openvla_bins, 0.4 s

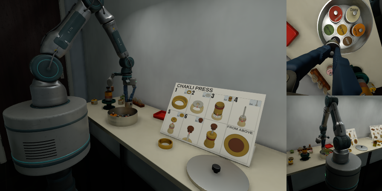R -108 27 1068, 0 97 25, -99 -3 12, 12. Base. Camera 420, 1 -97 -25

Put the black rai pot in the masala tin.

120 133 126 128 128 128 24 128 128 128
